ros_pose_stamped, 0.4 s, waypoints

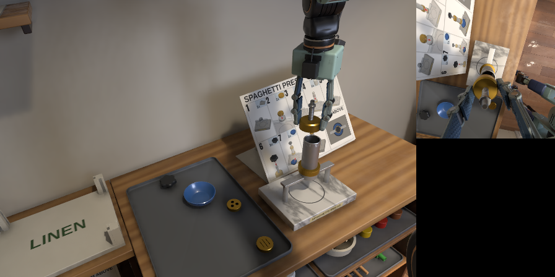R 478 -210 283, 1 -1 -100, -89 -46 0, 53. Base. Camera 1 288 679, 76 -33 -55, -46 -88 -10
pose: {position: {x: 0.4782, y: -0.2097, z: 0.2825}, orientation: {x: 0.855, y: -0.518, z: 0.006, w: 0.003}}
gripper: {position: 0.0529}
base: {forward: 0.0000, left: 0.0000, turn_left: 0.000}

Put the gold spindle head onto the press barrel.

pose: {position: {x: 0.4763, y: -0.2177, z: 0.2605}, orientation: {x: 0.854, y: -0.520, z: 0.007, w: 0.005}}
gripper: {position: 0.0440}
base: {forward: 0.0000, left: 0.0001, turn_left: 0.001}
